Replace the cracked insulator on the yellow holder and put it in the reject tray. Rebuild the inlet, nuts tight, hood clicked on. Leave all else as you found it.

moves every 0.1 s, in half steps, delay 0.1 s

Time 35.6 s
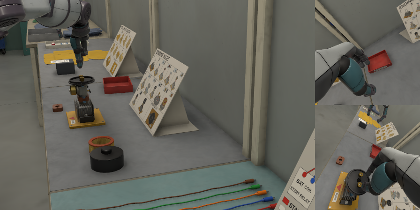C518 R417588679499600500497500600011t522536653i523580655m508554593e390517545 L386574790500600501405500470070t521487653i534397655m509397654e273573834

R501548498e518556491
R501558496e516554492
R501552496e511538495
R500536500t500503500i500498500
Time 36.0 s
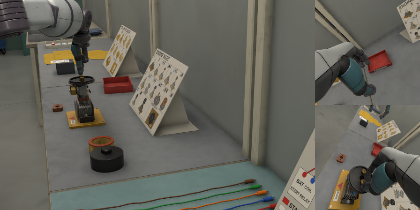C518 R417597678499600500497500600011t522536653i523580655m508554593e393527543 L386574790500600501405500470070t521487653i534397655m509397654e273573834

R498524501t500506500i501494500
R498514501t500508498i501493498m500500499
R500506500t500501500i500498500m501500500
Rt500504499i500495499
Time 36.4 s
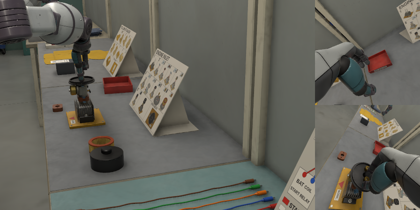C518 R417602678499600500497499600005t522541653i524576655m508554593e394530543 L386574790500600501405500470070t521487653i534397655m509397654e273573834

Rt501513496i502486496m500500497
Rt502523492i504476491m500499496
R500500500500494500500t503524491i505474490
R500500500500470500500t502523492i504475491m500500496
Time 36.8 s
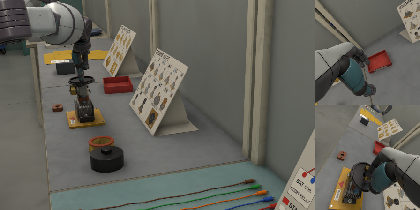C518 R417602678499600501496499600002t522542653i524575655m509554590e394530543 L386574790500600501405500470070t521487653i534397655m509397654e273573834

R500500500500444500500m500500496
R502500501500430500500i503476491m500500496
R502502501498420501500t503520493i504478492m500500496
R502500501498406501500t502517494i503482493m500500496e552522575
